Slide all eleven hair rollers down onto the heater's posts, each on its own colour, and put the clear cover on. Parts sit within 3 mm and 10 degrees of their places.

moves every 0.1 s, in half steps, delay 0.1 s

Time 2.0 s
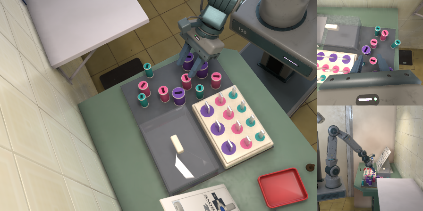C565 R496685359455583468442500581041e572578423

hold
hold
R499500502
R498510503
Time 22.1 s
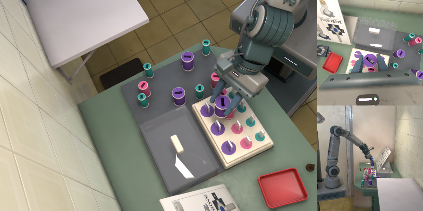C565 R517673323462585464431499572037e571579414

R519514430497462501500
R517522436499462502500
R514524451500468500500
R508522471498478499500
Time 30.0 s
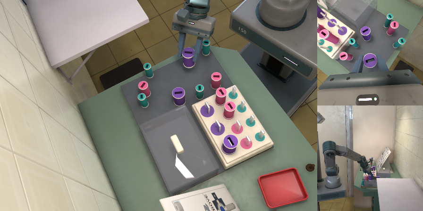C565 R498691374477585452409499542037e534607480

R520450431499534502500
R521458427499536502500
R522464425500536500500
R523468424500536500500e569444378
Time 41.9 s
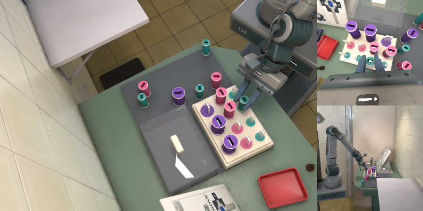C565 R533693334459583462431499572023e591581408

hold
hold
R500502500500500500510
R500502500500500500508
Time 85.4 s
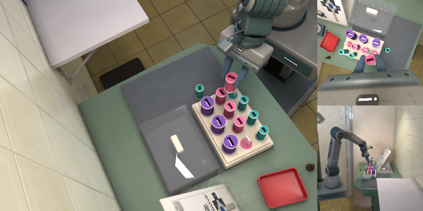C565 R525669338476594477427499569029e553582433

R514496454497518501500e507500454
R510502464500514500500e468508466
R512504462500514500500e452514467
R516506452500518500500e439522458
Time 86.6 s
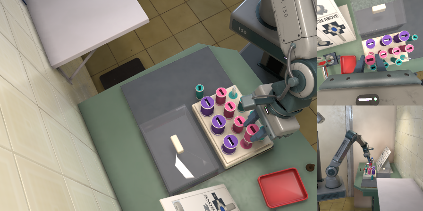C565 R534679310467594490472500596029e542591396

hold
hold
R499504502501500498500
R499510502
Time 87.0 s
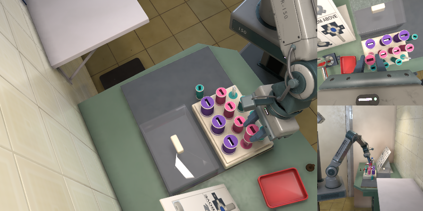C565 R534679310466594491473500596029e542592396

R500514500
R502518501
R502526501
R500534500
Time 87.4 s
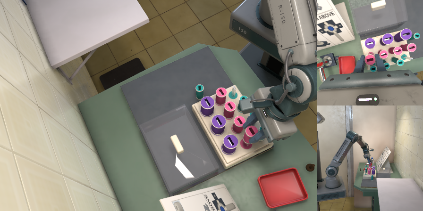C565 R534683310467594491473499596029e541592395

R500538500
R500538500
R500532500
R502524501
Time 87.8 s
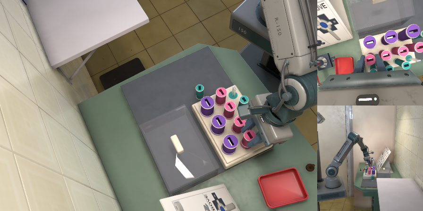C565 R534691310467594491473499596029e539595392

R502512501
hold
hold
R499502502501500498510
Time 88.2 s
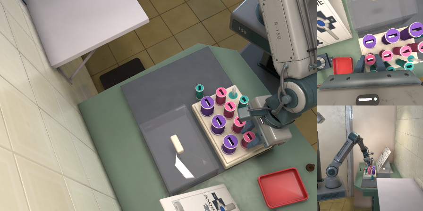C565 R534693310467594491473499596029e538595391

R499502502501500498508
hold
hold
R501492498
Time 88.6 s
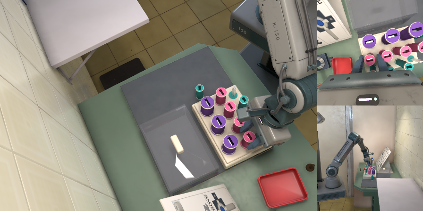C565 R534693310467594492473499596037e538596390

R501476498
R501454503
R498430506499498502500e513478533
R488422518
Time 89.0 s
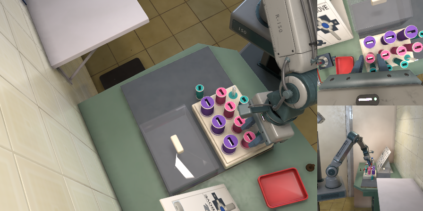C565 R534686310467594491473499596037e540594393

R471430538499498502500
R457452560498496503500
R445476576499494504500
R440494585499494504500
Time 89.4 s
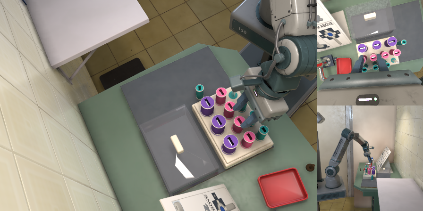C565 R527673320465593489470500595037e545587406

R438506586498494506500
R440516587498494506500
R440528585499494504500
R444542575499496504500
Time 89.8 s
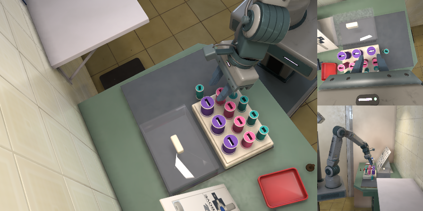C565 R512676341462592486465500594037e562580421

R455554562497496505500
R468560546497496505500
R480562530499494504500
R488554514499494504500
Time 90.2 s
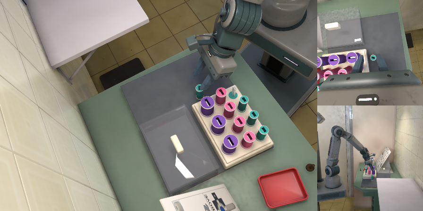C565 R505687351460590484463500593037e562580422

R497538505
R501520503
R500508500
hold
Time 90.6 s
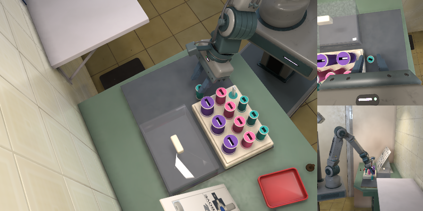C565 R504694352459589482461500592037e555581421

hold
hold
R500510500501498503492
R500524500
R500534500
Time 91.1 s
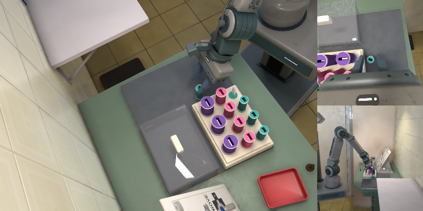C565 R504695352458589482460499592037e554582420

R500538500e459514489
R500532500
R500522500
R500512500
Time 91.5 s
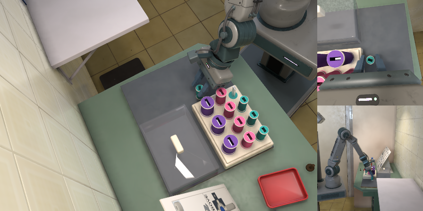C565 R504703352458589482460499592029e546584418

hold
hold
hold
R500498500500500500471
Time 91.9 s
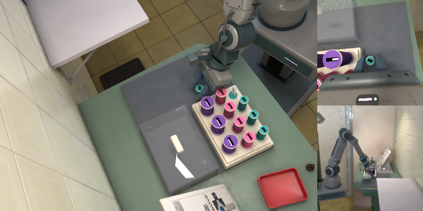C565 R504704352458589482460499592029e545585417

hold
hold
hold
R500494500
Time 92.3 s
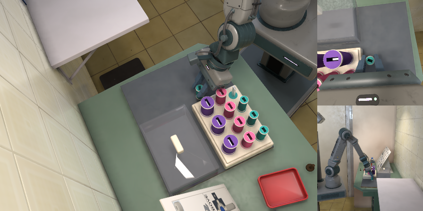C565 R504704352458589482460499592023e545585417

R500484500
R502462501
R503438499
R507428497500496500500
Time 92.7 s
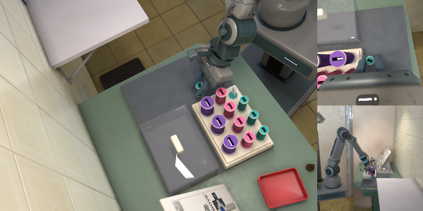C565 R504698352458589482460499592023e549583419

R512432496500492500500
R514438497500490500500
R518444495500488500500
R525448493500484500500e610498478
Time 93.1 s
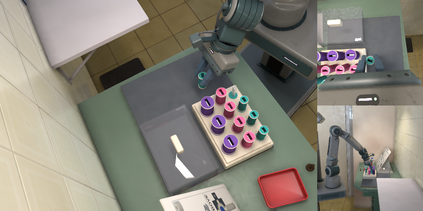C565 R507684352459589480455499589023e568579422

R531450490500482500500
R542456488500480500500
R552468487501478498500e550504522
R561486486501476498500e530502530
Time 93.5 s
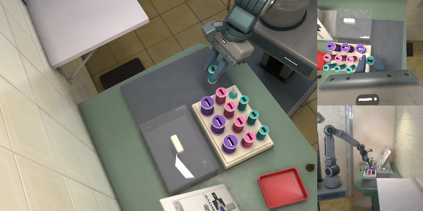C565 R515674349462589474443499582023e588579419

R562502487501478498500e516500530
R552520487500478500500e497498522
R538534490500480500500e481496514
R521532495498484499500e475496505
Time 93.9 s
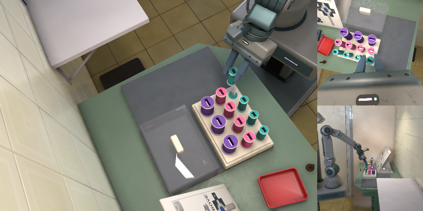C565 R527675346467589469430499571023e592579425

R508524498498490499500e478496500
R502512501500494500500e487498498
R500504500e496500499
hold
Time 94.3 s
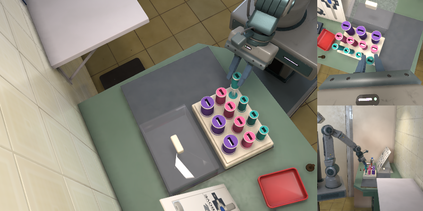C565 R529680346469589466425499566023e588578426

hold
R500504500
R500510500501500498500
R499514502
R499518502
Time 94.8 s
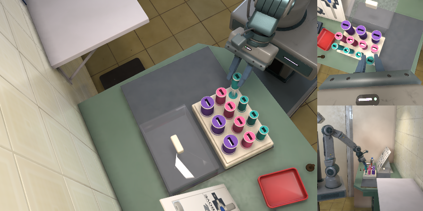C565 R529681346470589466425499566023e587578425

R500526500
R500534500
R500540500
R500540500
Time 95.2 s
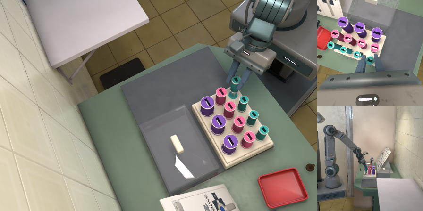C565 R529686346470589467425499566023e583578423

R500532500
R500522500
R500510500
R500504500
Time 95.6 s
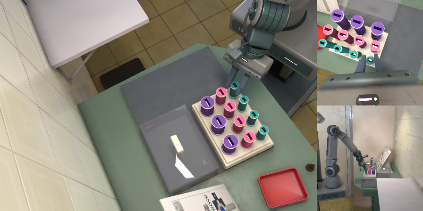C565 R529693346470589467425499566023e576578420

hold
hold
R500502500500500500510
hold
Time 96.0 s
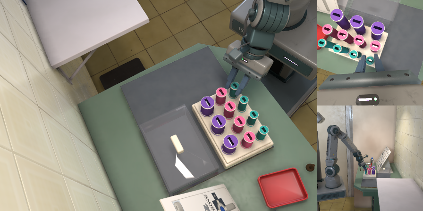C565 R529693346470589466425499566023e575578420

hold
hold
R500498500
R500486500
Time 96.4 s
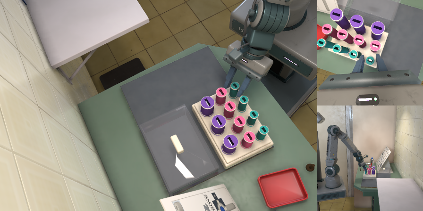C565 R529694346470589466425499566033e575578420

R498470499
R493450495
R486440485500502500500
R472444471499508502500
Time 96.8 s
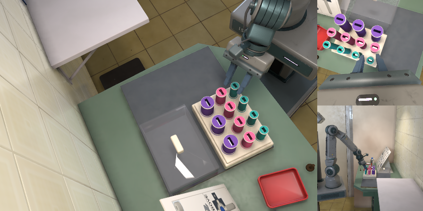C565 R528686345470589466425499566033e582578423

R457456456498514503500
R441472440497518505500
R433484432495522507500
R427492426495522507500
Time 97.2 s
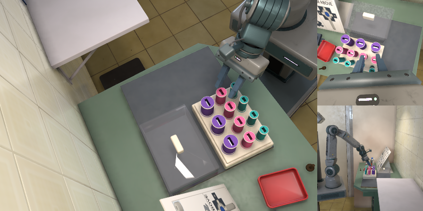C565 R519678336465588468431499573033e575578420

R427500426494522505500
R430508428494522505500
R434514433494522508500
R445522446494520508500
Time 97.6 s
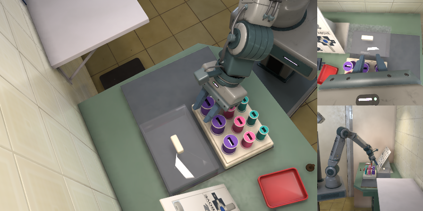C565 R504677321456585472444499583033e553583409

R458526459495520507500
R474522475497516505500
R487516487498510503500
R495508497
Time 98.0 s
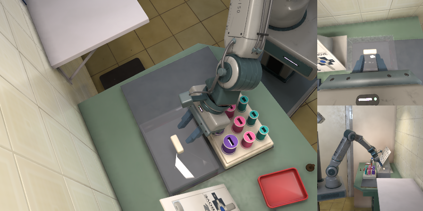C565 R494682311448582476457499590033e544590398

hold
hold
hold
R497502501500500500533
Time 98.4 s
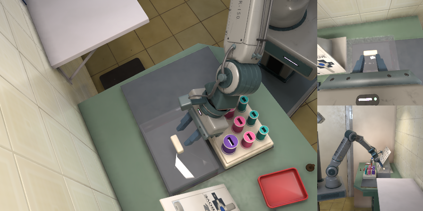C565 R493683310447582477459500591033e544590397

R494508498
R491516496
R487522494499500502500
R481528492
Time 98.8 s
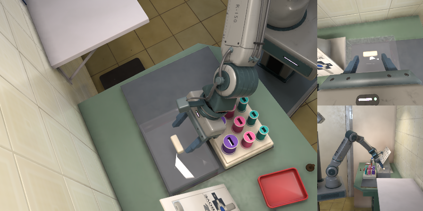C565 R492686310447582477459499591066e543591396

R480534491
R481530492
R487520494
R492508497
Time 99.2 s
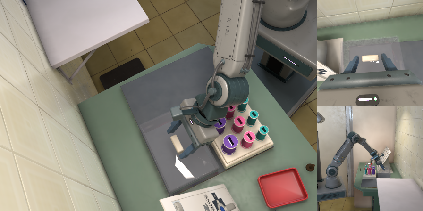C565 R488692308447581476459499591066e539594392

hold
hold
hold
R500500500500500500460
R500500500500500500460
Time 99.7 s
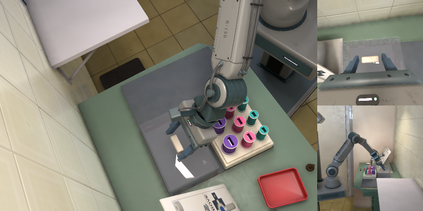C565 R487693308447581476459500591066e538595391

R500500500500500500460
R500500500500500500490
R500494500500500500490
R500480500500500500490
R500456500
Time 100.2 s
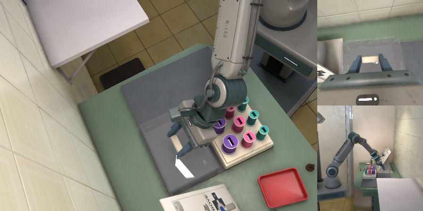C565 R487692308447581476459499591050e538595391

R501432503
R503412502
R509404504
R519410508
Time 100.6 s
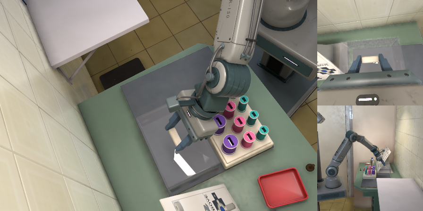C565 R487677308447581476459500591050e541591396

R527420514
R541432518
R557444527
R571460534
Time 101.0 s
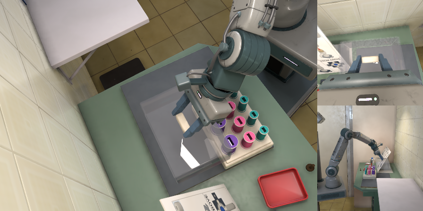C565 R495661311447581476459500591050e550586404

R582478539
R587496540
R588510541
R577520536
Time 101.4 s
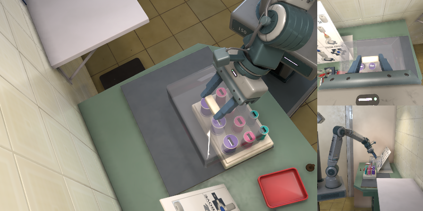C565 R513657320447581476459500591050e565580412

R560530529
R538530519
R522524510
R509514504
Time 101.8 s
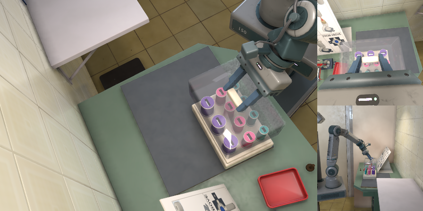C565 R524663325447581476459500591050e573579417

hold
hold
hold
R502508501502502501500
R502522501
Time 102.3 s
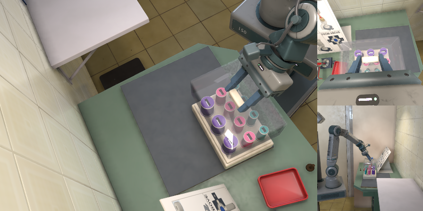C565 R525665325447581476459500591050e573579417

R500538500
R500548500
R500550500
R501548503
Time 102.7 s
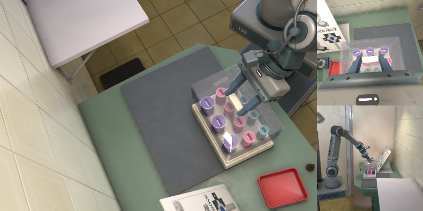C565 R525672325446581477460499591050e569580413

R502538501
R502526501
R500518500
R500514500
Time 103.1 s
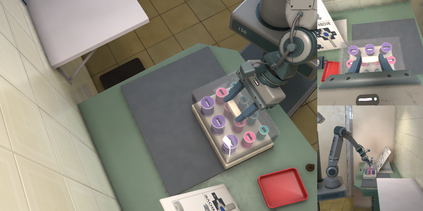C565 R525681325446581477459499591050e564581409

R500512500
R501510503
R501506503
hold
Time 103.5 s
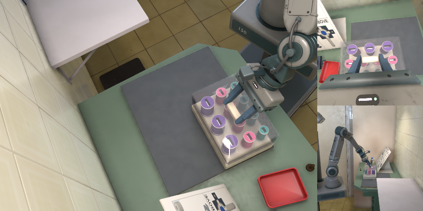C565 R525684326447581477460500591050e563581407

R500504500
hold
hold
R500504500502500501516
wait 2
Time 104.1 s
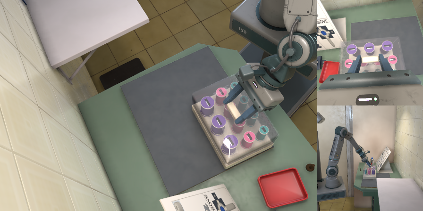C565 R525684326446581477460499592063e563582407

hold
R502492501
R503478502
R514456507
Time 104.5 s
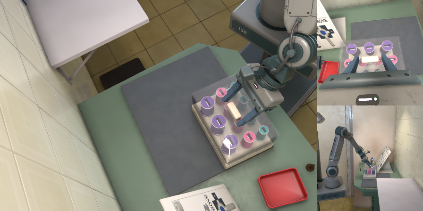C565 R525684326446581477460499591066e563582407

R529438515
R544428521
R554426525
R552436523
